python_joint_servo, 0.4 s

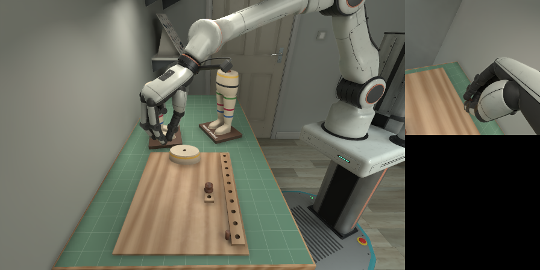R joints 9 29 81 15 37 -44, 808 -40 197, 8 2 -100, 98 17 8, 0, tips 22 56 176, 34 77 178, 9 76 177, -14 60 80, -31 60 72. Torso joints 531. Base. Camera 911 464 492, -34 -79 -50, -92 39 1
arm.servo_j([0.149, 0.508, 1.412, 0.254, 0.650, -0.769])
arm.gripper.move(0.000)
arm.move_thumb(0.022, 0.056, 0.176)
arm.move_index(0.034, 0.077, 0.178)
arm.move_middle(0.009, 0.076, 0.177)
arm.move_ring(-0.014, 0.060, 0.080)
arm.move_little(-0.031, 0.060, 0.072)
torso.move(0.531)
base.move(0.000, 0.000, 0.000)

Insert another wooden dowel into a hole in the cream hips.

arm.servo_j([0.240, 0.454, 1.374, 0.003, 0.707, -0.450])
arm.move_thumb(0.022, 0.064, 0.173)
arm.move_index(0.033, 0.072, 0.176)
arm.move_middle(0.009, 0.072, 0.176)
arm.move_ring(-0.015, 0.060, 0.080)
arm.move_little(-0.031, 0.059, 0.072)
